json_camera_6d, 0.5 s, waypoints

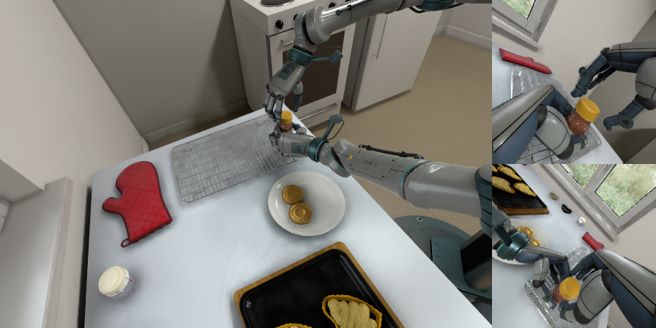R 116 -144 696, 15 64 75, -80 53 -29, 52, tips 15 14 122, 21 81 123, 4 81 123, -13 82 119, -28 83 106. L 114 -112 740, -9 -53 84, 99 -15 1, 33, tips 14 -19 122, 16 -66 122, 3 -67 123, -14 -67 119, -28 -62 108. Camera 1352, -15 -65 -75
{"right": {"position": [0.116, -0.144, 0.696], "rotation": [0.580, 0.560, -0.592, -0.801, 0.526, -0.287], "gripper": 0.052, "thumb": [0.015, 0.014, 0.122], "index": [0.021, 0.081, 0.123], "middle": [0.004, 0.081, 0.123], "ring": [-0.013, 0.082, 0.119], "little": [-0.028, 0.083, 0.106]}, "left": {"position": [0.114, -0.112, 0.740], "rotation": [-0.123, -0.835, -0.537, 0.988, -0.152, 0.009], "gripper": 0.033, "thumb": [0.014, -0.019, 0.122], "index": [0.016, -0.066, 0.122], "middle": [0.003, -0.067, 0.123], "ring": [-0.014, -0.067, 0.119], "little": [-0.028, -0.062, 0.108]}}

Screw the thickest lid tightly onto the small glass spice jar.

{"right": {"position": [0.117, -0.144, 0.696], "rotation": [0.857, 0.293, -0.425, -0.494, 0.705, -0.509], "gripper": 0.053, "thumb": [0.015, 0.013, 0.122], "index": [0.020, 0.081, 0.123], "middle": [0.004, 0.081, 0.123], "ring": [-0.013, 0.082, 0.119], "little": [-0.028, 0.083, 0.106]}, "left": {"position": [0.114, -0.112, 0.740], "rotation": [-0.123, -0.834, -0.537, 0.988, -0.152, 0.009], "gripper": 0.018, "thumb": [0.020, -0.068, 0.099], "index": [0.019, -0.039, 0.113], "middle": [0.004, -0.052, 0.117], "ring": [-0.012, -0.063, 0.118], "little": [-0.028, -0.062, 0.108]}}
